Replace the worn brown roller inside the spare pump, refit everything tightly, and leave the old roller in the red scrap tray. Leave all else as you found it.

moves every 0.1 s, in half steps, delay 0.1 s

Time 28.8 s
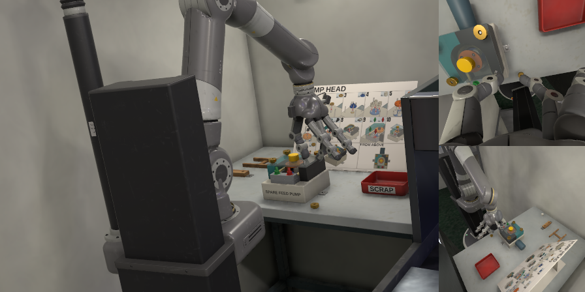C514 R547613652500600499545499411032t500471676i530625657m500527678r470625657e491499586

R522488571500592500500
R522492573500594498500
R522498573500594498500e521526550
R517514558502580499500
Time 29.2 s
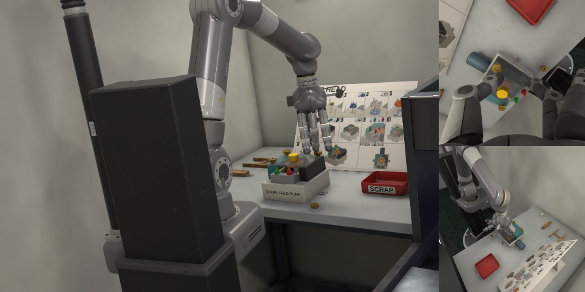C514 R552611669500600499474499403033t500471676i530625657m500527678r470625657e496504598

R512530536502558499500
R505534515502534499500
R501528504
R500516498
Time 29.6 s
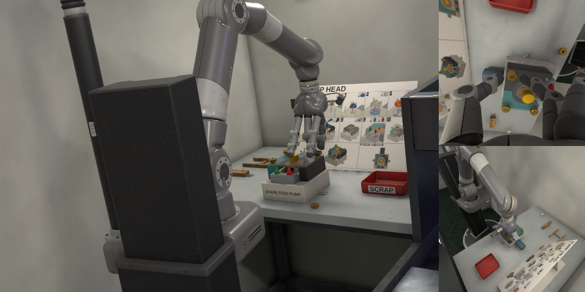C514 R553618674500600500447500415033t500471676i530625657m500527678r470625657e498508604

R500506498500500500500
hold
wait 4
Rt500505502i500503497m500502501r500503497
Rt500510498m500496501
